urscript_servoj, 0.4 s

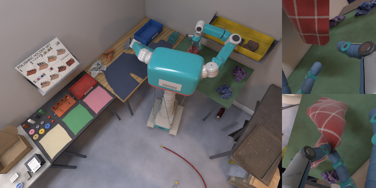R joints 90 43 -62 110 101 -99 125, 378 -103 1196, 0 -1 -100, 78 -62 0, 0, tips 0 -4 124, 75 0 122, 0 7 124, -75 0 122. L joints 50 48 -98 103 -132 -32 -76, 348 35 978, 15 -99 -5, -97 -16 19, 36, tips 0 25 123, 96 0 108, 0 -25 123, -93 0 112. Torso joints 578. Base. Camera -792 -85 2350, 40 22 -89, 35 -93 -8
servoj([1.5659, 0.7577, -1.0835, 1.9273, 1.7633, -1.7338, 2.1849]) # right
rq_move(255) # right
set_thumb([0.000, -0.004, 0.124]) # right
set_index([0.075, 0.000, 0.122]) # right
set_middle([0.000, 0.007, 0.124]) # right
set_ring([-0.075, 0.000, 0.122]) # right
servoj([0.8766, 0.8409, -1.7057, 1.7890, -2.3056, -0.5529, -1.3208]) # left
rq_move(182) # left
set_thumb([0.000, 0.025, 0.123]) # left
set_index([0.096, 0.000, 0.108]) # left
set_middle([0.000, -0.025, 0.123]) # left
set_ring([-0.093, 0.000, 0.112]) # left
set_torso([0.578])
set_base([0.000, 0.000, 0.0000])

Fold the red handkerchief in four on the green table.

servoj([1.5727, 0.7650, -1.0914, 1.9321, 1.7665, -1.7183, 2.3727]) # right
set_thumb([0.000, 0.009, 0.115]) # right
set_middle([0.000, -0.014, 0.110]) # right
servoj([0.7388, 0.8177, -1.5497, 1.8271, -2.1893, -0.4254, -1.4891]) # left
set_index([0.097, 0.000, 0.108]) # left
set_ring([-0.096, 0.000, 0.108]) # left
set_base([0.000, 0.000, -0.0004])
